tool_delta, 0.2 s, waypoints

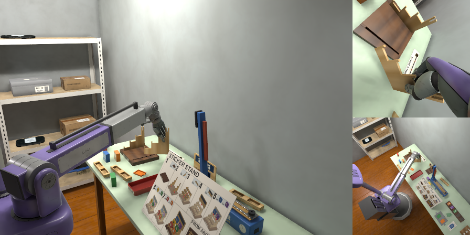R -71 639 1495, 49 84 -23, -18 36 91, 0, tips 16 41 122, 20 58 122, 3 54 123, -12 52 119, -28 67 108. Base. Camera 797, 0 31 95, 100 -1 0

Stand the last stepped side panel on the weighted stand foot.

R524544476492496478499t500518492i500493498m502493496r500500500l500500500 B500500500
